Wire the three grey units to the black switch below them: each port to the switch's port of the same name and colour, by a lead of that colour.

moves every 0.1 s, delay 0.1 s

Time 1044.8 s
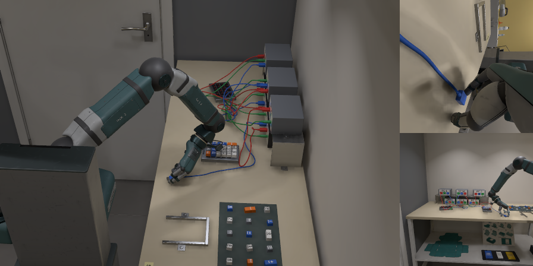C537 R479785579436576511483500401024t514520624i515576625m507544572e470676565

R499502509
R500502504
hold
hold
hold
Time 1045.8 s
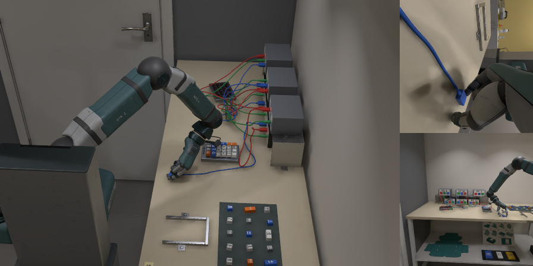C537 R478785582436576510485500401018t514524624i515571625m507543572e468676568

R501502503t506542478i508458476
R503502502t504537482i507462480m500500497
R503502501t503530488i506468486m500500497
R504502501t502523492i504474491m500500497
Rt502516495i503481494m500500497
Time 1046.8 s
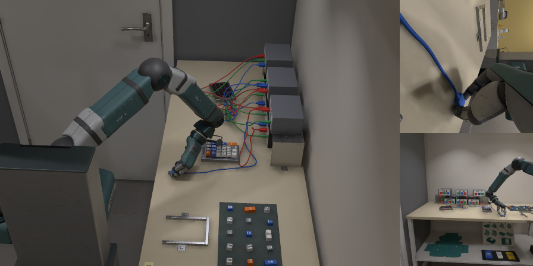C537 R480785583436576510485500401007t514532624i515564625m507544564e469677568

R501503500m499499506
R501504499m499500505
hold
Rm500500502
hold
Rm500500501
Rt500503499i501497499
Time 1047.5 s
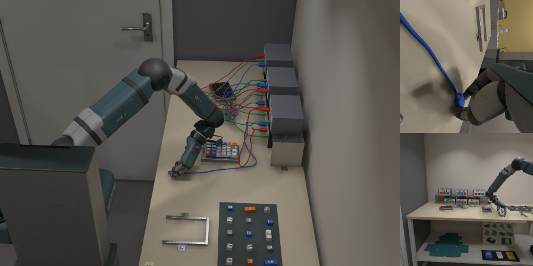C537 R480785583436576510485500401007t514531624i515563625m506543571e469677568

Rt500507498i501494498m500501499
R501504500500501498500t500508498m500500497
R500503500499504493500
R499502500499506489500i501494499m500500497
Rt499507499m500500497
R500503499m500500497
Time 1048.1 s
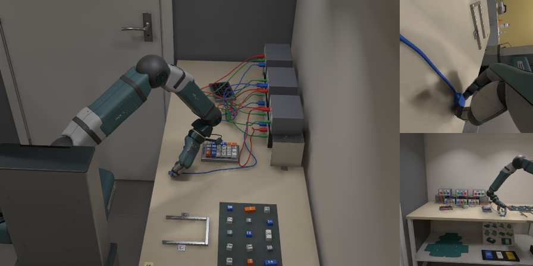C537 R480785583444582512480500402006t514532624i515563625m506544568e468674567

R501503494500503497500
R501501487499506495500m500501498
R503502479500505500500
R504503476502501509500
R505505478504497516500
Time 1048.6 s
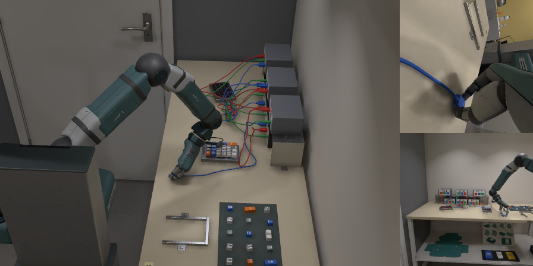C537 R481785576443581515474500403007t512531625i515562625m506545565e470672563

R505506482505495519500
R504506488505494520500
R503506494505494519500
R501505498503496512500
hold
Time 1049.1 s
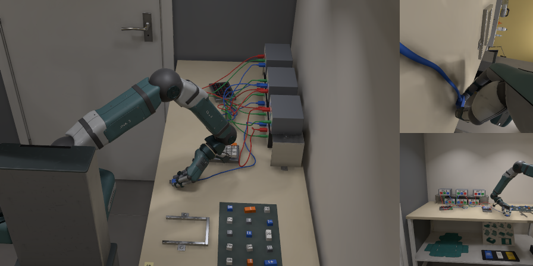C537 R482786571420559514482500402007t511531625i515562625m506545565e478684561

hold
Rt502511497i501494499
R500502500t503517495i502489497
R501497500t504521493i503485495m500500499
R502490501i503484494
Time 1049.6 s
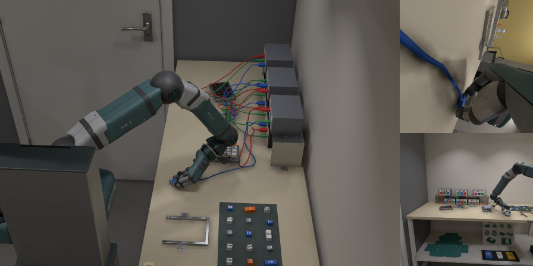C537 R482786571420558514483500402006t511532624i515562625m506545565e478684561

R505482502t504518494i502485495m500500499
R506477503t503511497i501490498m500501499
R506478503t503509498i501492498
R505483503
R503491502
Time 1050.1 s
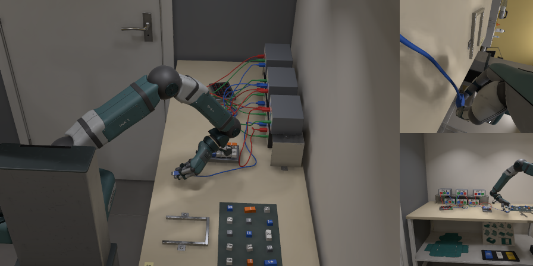C537 R484776572420559515482501402006t512533624i516563626m506545563e476679559

hold
hold
hold
R504497502506498499500
R508493505512495499500
R513488509519492497500
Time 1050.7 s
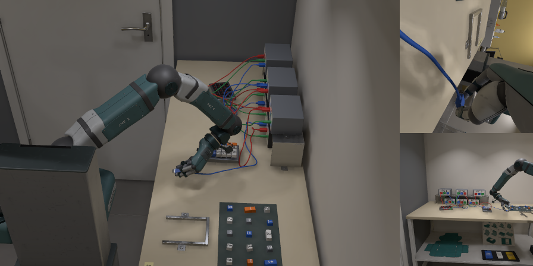C537 R486774573420558516484506401006t512533624i516563626m506545563e475676559

R517486511524488496500
R519484513527485495500
R520483514527483494500
R520483515526482493500
R519485515524480493500
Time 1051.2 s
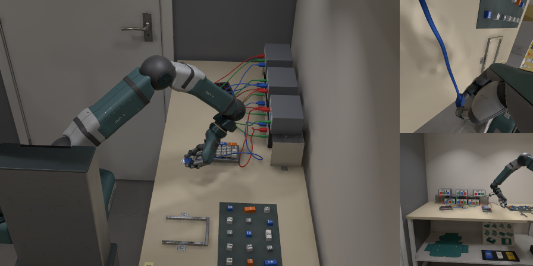C537 R494767579420556521507543410006t512533624i516563626m506545563e472668555

R518487515523478492500
R517488516522477491500t501509497
R515489516521476490500t501510497i501490497
R514491517519475490500t501512496i501488496
R514491517517475490500t502510497i501490497
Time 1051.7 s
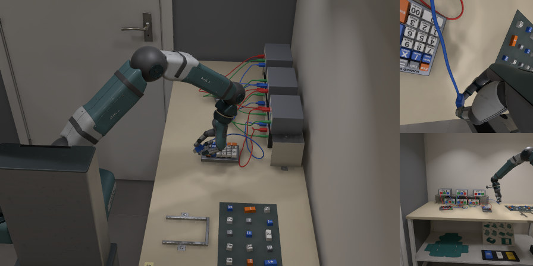C537 R504760588422561512548571449006t511533624i516563626m506545563e465658553

R514491517516474489500
R513491516515474488500t503512497i502488497
R512491516514473487500t503514496i502486496
R511491517513473486500t502516495i502484495
R512491517511473485500t502517495i502482494
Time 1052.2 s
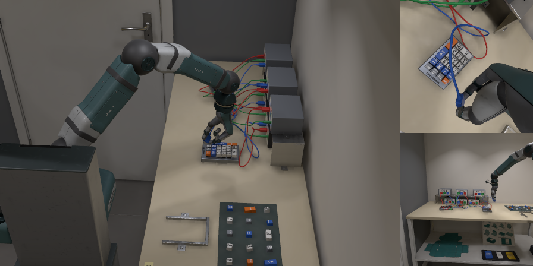C537 R511756596434575495576566498006t511534624i516563626m506545563e459653552

R512491517510473485500t503519494i502481493
R511491516509473484500
R511491516508473483500
R511492516507473482500
R512492516505473481500
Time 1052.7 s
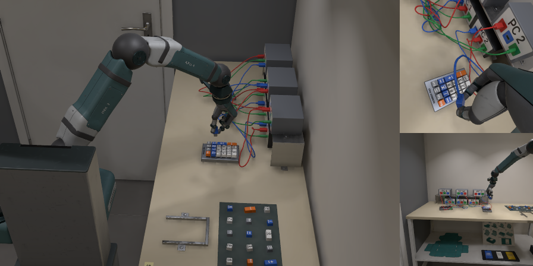C537 R517753603460590484580543541005t510534624i516563626m506545563e455649550

R512492516504474480500
R512492516504475479500
R511493516503476478500
R511494515501476477500
R512494515500477476500
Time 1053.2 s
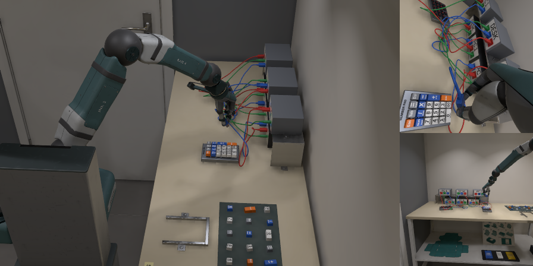C537 R526749611503598482562512577005t510534624i516563626m506545563e451646550

R514495515499478475500
R516497516499480474500
R522500517498481473500
R528503517497483473500
R534508515496487475500
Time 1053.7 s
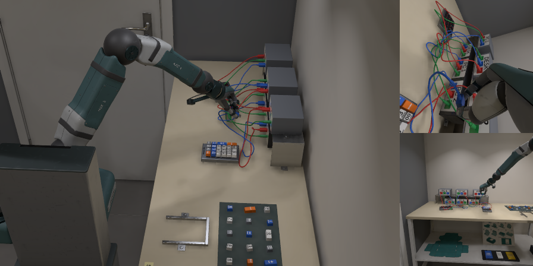C537 R537746620555583491526493596005t510534624i516563626m506545563e452648553

R538512513497491479500
R534514508498496487500
R526512503499500494500
R514507499
Rt502513496i502486496m500500499
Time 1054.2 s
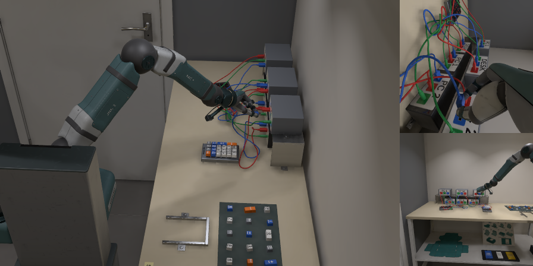C537 R553751625575566494514493599005t510534624i516563626m506545563e460657557

R500500500t502508497i501491497
hold
Rt503509498
R503500499502501500500
R506500499503502500500
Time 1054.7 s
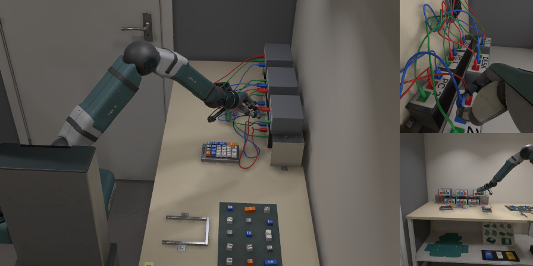C537 R554752625575566494515492599006t510533624i515563625m507545562e461658558

R508500499504503500500
R509500499504502499500
R508500499504502499500
R507501499504502499500
R505500500
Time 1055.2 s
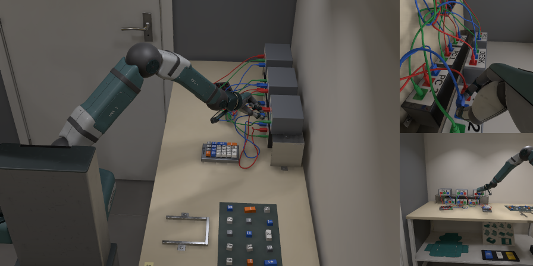C537 R558752624575566495519486597006t511533624i515563625m507545562e463660558

hold
hold
hold
R501500499497499501500
R503500499494499502500
R504500500495499502500
